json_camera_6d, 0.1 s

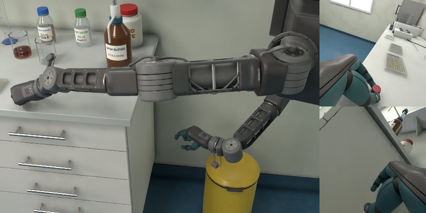R 84 144 1512, -61 31 74, -56 -82 -12, 16, tips 15 25 124, 16 69 125, 6 43 75, -10 40 66. L -453 -39 1266, -28 14 95, 92 -25 30, 5, tips 15 -33 124, 15 -62 125, 7 -44 67, -10 -41 58. Base. Camera 1633, -1 -81 -59
{"right": {"position": [0.084, 0.144, 1.512], "rotation": [-0.562, 0.489, -0.667, -0.563, -0.817, -0.124], "gripper": 0.016, "thumb": [0.015, 0.025, 0.124], "index": [0.016, 0.069, 0.125], "middle": [0.006, 0.043, 0.075], "ring": [-0.010, 0.040, 0.066]}, "left": {"position": [-0.453, -0.039, 1.266], "rotation": [-0.277, -0.959, 0.065, 0.921, -0.245, 0.304], "gripper": 0.005, "thumb": [0.015, -0.033, 0.124], "index": [0.015, -0.062, 0.125], "middle": [0.007, -0.044, 0.067], "ring": [-0.010, -0.041, 0.058]}, "base": [0.000, 0.000, 0.000]}

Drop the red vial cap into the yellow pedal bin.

{"right": {"position": [0.083, 0.144, 1.512], "rotation": [-0.562, 0.489, -0.667, -0.563, -0.817, -0.124], "gripper": 0.016, "thumb": [0.015, 0.025, 0.124], "index": [0.015, 0.069, 0.125], "middle": [0.006, 0.043, 0.075], "ring": [-0.010, 0.040, 0.066]}, "left": {"position": [-0.444, -0.064, 1.244], "rotation": [-0.288, -0.956, 0.061, 0.914, -0.255, 0.317], "gripper": 0.000, "thumb": [0.016, -0.043, 0.121], "index": [0.016, -0.053, 0.122], "middle": [0.007, -0.044, 0.064], "ring": [-0.010, -0.042, 0.056]}, "base": [0.000, 0.000, 0.000]}
